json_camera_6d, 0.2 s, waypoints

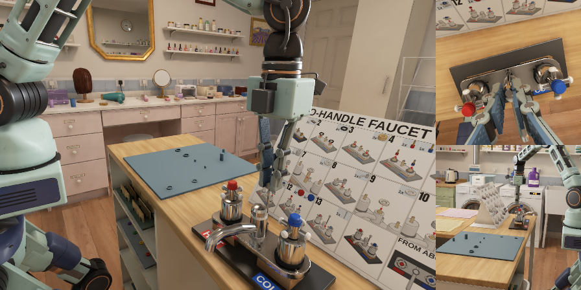R 99 61 464, -2 95 31, 64 25 -73, 13. Base. Camera 362, 3 -95 -31
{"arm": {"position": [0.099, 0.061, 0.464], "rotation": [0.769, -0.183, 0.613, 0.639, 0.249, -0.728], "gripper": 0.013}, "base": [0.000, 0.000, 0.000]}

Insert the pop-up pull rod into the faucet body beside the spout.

{"arm": {"position": [0.099, 0.067, 0.466], "rotation": [0.769, -0.183, 0.613, 0.639, 0.249, -0.728], "gripper": 0.008}, "base": [0.000, 0.000, 0.000]}
